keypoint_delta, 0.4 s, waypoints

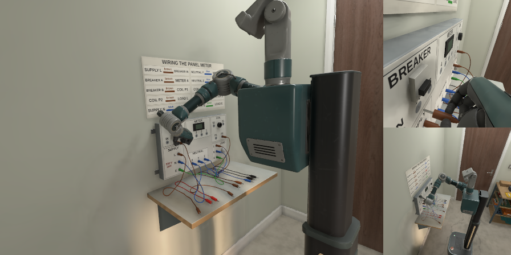R -73 236 991, -24 83 50, 77 -15 63, 1, tips 18 35 106, 18 56 108, 6 45 62, -10 44 56, -22 42 50. Base. Camera 474, -1 15 99, 100 6 0

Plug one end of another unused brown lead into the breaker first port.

R498498503504499504497500498t501512493i503488492m500500500r499500500l500500500 B500500500
